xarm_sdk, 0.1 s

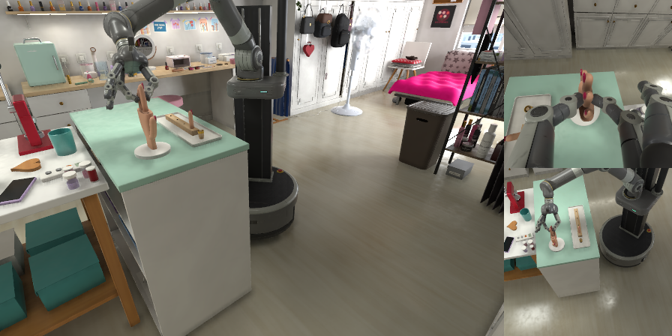R 709 -249 1015, 57 42 -71, 62 -78 4, 9, tips 0 -18 175, 30 95 176, 0 14 177, -30 95 176. Camera 1549 259 1238, -87 -15 -48, -16 99 -2
arm.set_servo_cartesian([709.2, -248.7, 1015.2, 177.0, -45.0, 40.7])
arm.set_gripper_position(51)
arm.move_thumb(0.0, -18.2, 174.6)
arm.move_index(30.3, 95.3, 176.2)
arm.move_middle(0.0, 14.2, 177.5)
arm.move_ring(-30.3, 94.9, 176.4)

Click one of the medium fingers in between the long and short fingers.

arm.set_servo_cartesian([709.0, -249.4, 1016.7, 177.2, -44.8, 40.6])
arm.set_gripper_position(0)
arm.move_thumb(0.0, -2.1, 167.8)
arm.move_index(30.3, 96.1, 175.6)
arm.move_middle(0.0, -13.0, 164.0)
arm.move_ring(-30.3, 94.5, 176.5)
